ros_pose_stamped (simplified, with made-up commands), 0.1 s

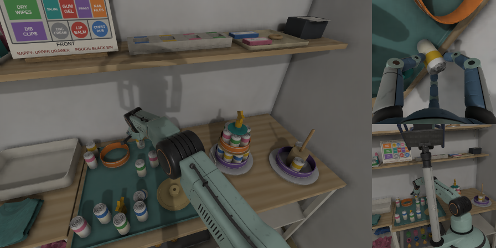R 789 157 81, 50 0 -87, 87 1 50, 44, tips 0 -29 147, 27 16 147, -27 16 147. Base. Camera 51 178 730, 72 -29 -63, -37 -93 0
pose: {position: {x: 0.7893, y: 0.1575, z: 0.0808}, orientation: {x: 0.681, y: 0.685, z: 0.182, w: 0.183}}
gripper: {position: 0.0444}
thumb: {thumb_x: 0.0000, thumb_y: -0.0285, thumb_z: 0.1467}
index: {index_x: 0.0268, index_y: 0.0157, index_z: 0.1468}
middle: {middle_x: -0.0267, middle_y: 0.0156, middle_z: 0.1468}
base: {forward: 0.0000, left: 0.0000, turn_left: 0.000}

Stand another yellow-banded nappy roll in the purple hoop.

pose: {position: {x: 0.7892, y: 0.1575, z: 0.0812}, orientation: {x: 0.681, y: 0.685, z: 0.182, w: 0.183}}
gripper: {position: 0.0285}
thumb: {thumb_x: 0.0000, thumb_y: -0.0241, thumb_z: 0.1447}
index: {index_x: 0.0194, index_y: 0.0112, index_z: 0.1438}
middle: {middle_x: -0.0193, middle_y: 0.0112, middle_z: 0.1438}
